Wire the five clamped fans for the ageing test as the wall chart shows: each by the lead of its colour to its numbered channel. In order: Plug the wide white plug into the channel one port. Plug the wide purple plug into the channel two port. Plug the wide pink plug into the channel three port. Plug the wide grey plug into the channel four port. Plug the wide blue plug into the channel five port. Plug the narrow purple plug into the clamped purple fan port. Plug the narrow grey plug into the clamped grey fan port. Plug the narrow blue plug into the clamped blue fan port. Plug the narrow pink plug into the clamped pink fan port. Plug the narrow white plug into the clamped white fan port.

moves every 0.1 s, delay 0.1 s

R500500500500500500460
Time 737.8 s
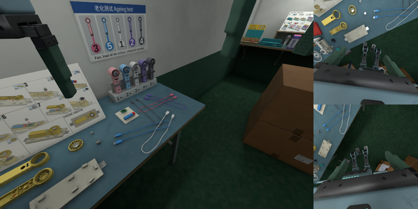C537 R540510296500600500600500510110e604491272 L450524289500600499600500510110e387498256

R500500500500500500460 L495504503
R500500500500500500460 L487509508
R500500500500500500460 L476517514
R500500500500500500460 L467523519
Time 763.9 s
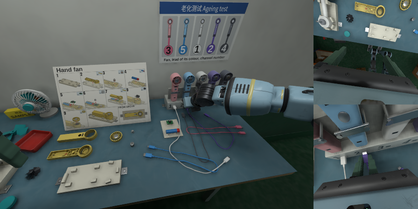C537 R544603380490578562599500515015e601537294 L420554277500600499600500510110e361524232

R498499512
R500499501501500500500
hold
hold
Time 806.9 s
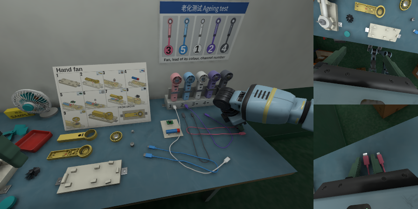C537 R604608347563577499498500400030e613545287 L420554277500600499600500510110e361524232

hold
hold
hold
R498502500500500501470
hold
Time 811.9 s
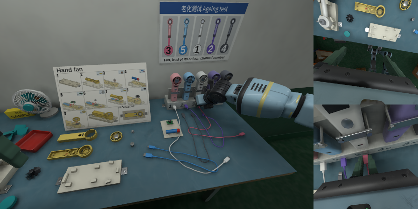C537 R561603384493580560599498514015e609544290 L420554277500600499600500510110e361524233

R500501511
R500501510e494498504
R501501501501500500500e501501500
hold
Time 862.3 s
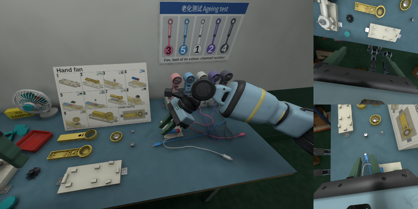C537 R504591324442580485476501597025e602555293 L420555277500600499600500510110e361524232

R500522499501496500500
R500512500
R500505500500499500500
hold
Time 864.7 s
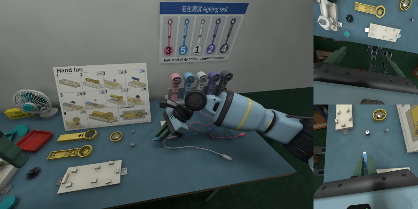C537 R501597323441580485476500597011e600560293 L420555277500600499600500510110e361524232

R512460516500519500500
R520475523500524500500
R524489528500526500500
R526496530500527500500
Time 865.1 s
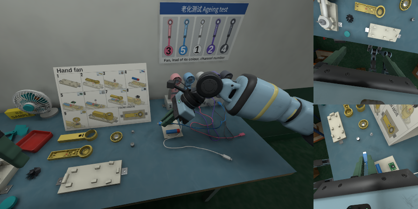C537 R507583331440580504506500600011e606551291 L420555277500600499600500510110e361524232

R527499530500527500500
R527499530500527500500e513492492
R528500530500527500500
R529500530500527499500
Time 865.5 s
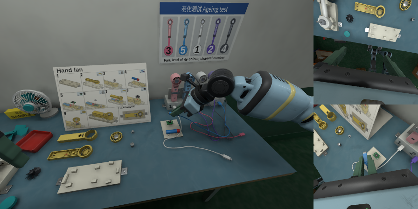C537 R519582344446580527545500589011e612548287 L420555277500600499600500510110e361524232

R529500530500527499500
R529499529501527500500
R529500529501527500500
R529500529500527500500
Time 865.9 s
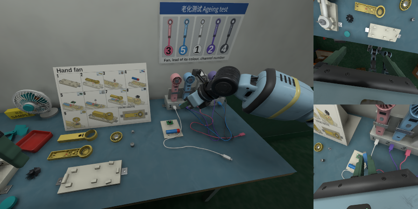C537 R531582356462580546576499565011e615546286 L420555277500600499600500510110e361524232

R528502528500527500500e495495504
R525505527500526499500
R519511525500523499500
R510517523500518500500
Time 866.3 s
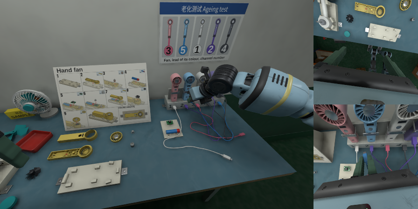C537 R543583368483580557595498531011e613545287 L420555277500600499600500510110e361524232

R503518521500513500500
R499512518500507500500
R498505512500503500500
R499501506
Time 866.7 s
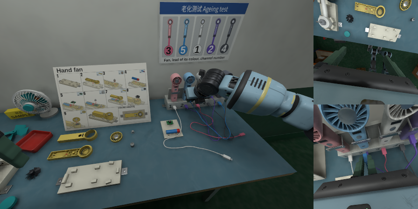C537 R544589377492580559599499515011e606548291 L420555277500600499600500510110e361524232

hold
hold
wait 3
R500501501
R500501504
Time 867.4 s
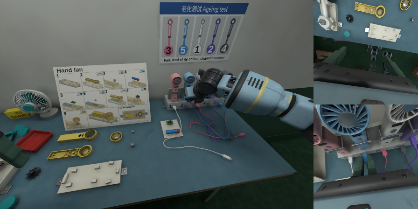C537 R544590378493580560599499514011e605548292 L420555277500600499600500510110e361524232

R499501505499500500500
R499501505
R499501505
R499500505
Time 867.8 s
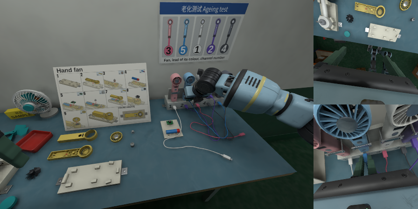C537 R544590380493581559599499514011e603548293 L420555277500600499600500510110e361524232

R500500505
R499500505
R499501506
R499501507
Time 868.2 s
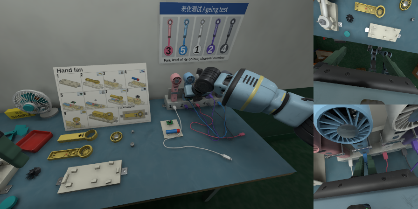C537 R543590382493581558599499514011e602549294 L420555277500600499600500510110e361524232

R499501508
R499501509
R499501509
R500501501500500500500
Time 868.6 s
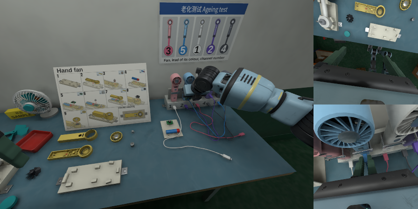C537 R543590383493581558599499514011e600549295 L420555277500600499600500510110e361524233

R500501501501500500500
hold
hold
hold
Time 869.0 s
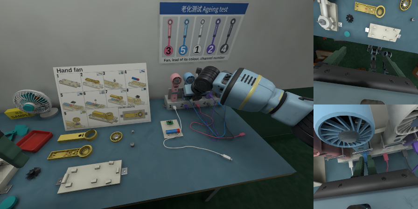C537 R543590383493581558599498514011e600549295 L420555277500600499600500510110e361524232

hold
R500500501
hold
hold
hold
R500500500
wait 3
R500500500500500500514
hold
hold
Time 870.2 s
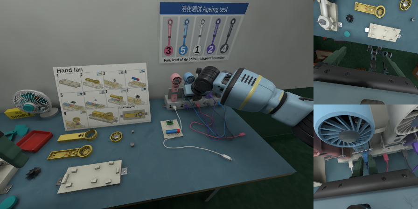C537 R543590383493581558599498514023e601549294 L420555277500600499600500510110e361524232

hold
hold
R501494496500501500500
R502486490501502500500
R508478481501506500500
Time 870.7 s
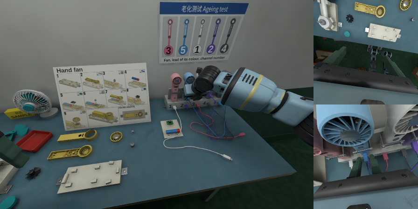C537 R543588381493581559599498513025e601548294 L420555277500600499600500510110e361524232

R515475473500512500500
R526480469500518500500
R535489469500524500500
R540497470500527500500e518495488
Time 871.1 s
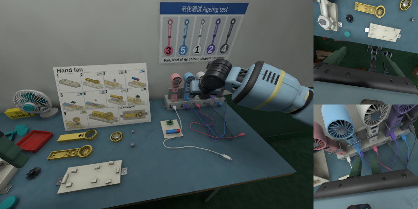C537 R552579370505580560600499493025e608545290 L420555277500600499600500510110e361524232

R541502471500528500500e517496488
R541504471500528499500
R541504471500528499500
R541503471500528499500
